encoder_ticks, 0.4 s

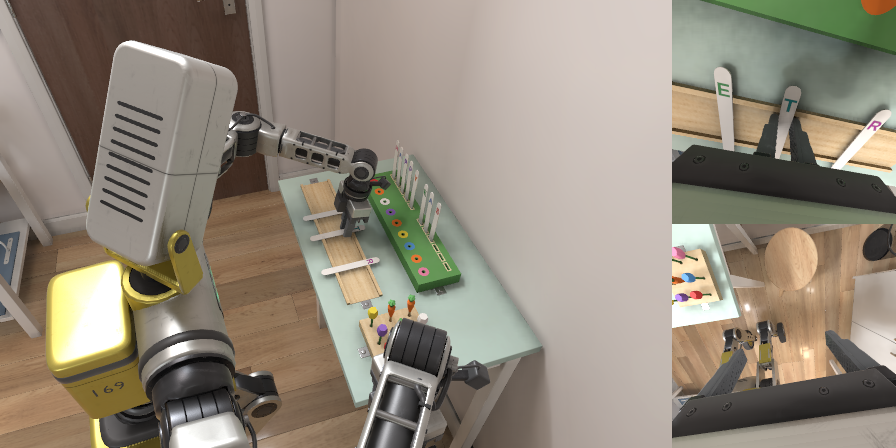R joints -11 115 35 127 122 -92 48, 298 -286 261, 0 0 -100, 0 -100 0, 110. L joints 79 49 -92 82 89 -88 28, 466 300 19, -18 2 -98, -8 -100 0, 17. Torso joints 349. Base. Camera 114 -502 947, 26 64 -72, 93 -37 1
1920,3352,2442,3498,3440,1007,2593,110,2948,2606,999,2975,3063,1050,2370,17,349,0,0,2048

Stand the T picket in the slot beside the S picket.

1920,3352,2442,3498,3440,1007,2593,110,2997,2659,1044,3135,2986,1103,2479,0,349,0,0,2048
